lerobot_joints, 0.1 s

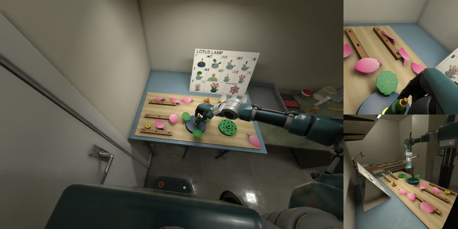R joints 77 58 -109 108 67 -25 31, 482 -112 97, -14 20 -97, 83 56 0, 8, tips 15 30 124, 15 61 125, 6 45 63, -10 43 56, -22 42 51. Torso joints 798. Base. Head 7 58. Camera 122 3 685, 53 6 -85, 11 -99 0
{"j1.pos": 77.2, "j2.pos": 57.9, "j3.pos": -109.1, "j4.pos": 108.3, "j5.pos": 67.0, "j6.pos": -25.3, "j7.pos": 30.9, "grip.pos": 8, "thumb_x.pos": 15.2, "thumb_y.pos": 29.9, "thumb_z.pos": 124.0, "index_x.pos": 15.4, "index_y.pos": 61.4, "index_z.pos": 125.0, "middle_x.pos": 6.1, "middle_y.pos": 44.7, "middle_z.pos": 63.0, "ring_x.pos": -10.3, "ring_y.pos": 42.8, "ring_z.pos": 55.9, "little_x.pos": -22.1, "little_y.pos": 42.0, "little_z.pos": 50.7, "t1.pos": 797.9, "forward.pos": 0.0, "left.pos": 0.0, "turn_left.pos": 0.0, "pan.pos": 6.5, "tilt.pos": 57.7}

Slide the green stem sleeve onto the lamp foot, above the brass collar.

{"j1.pos": 76.2, "j2.pos": 57.5, "j3.pos": -109.0, "j4.pos": 107.6, "j5.pos": 66.0, "j6.pos": -24.7, "j7.pos": 31.2, "grip.pos": 0, "thumb_x.pos": 16.5, "thumb_y.pos": 48.4, "thumb_z.pos": 117.4, "index_x.pos": 18.4, "index_y.pos": 43.6, "index_z.pos": 118.7, "middle_x.pos": 6.0, "middle_y.pos": 44.8, "middle_z.pos": 63.1, "ring_x.pos": -10.7, "ring_y.pos": 42.3, "ring_z.pos": 55.7, "little_x.pos": -21.7, "little_y.pos": 42.0, "little_z.pos": 50.5, "t1.pos": 797.9, "forward.pos": 0.1, "left.pos": 0.0, "turn_left.pos": 0.0, "pan.pos": 6.5, "tilt.pos": 57.7}
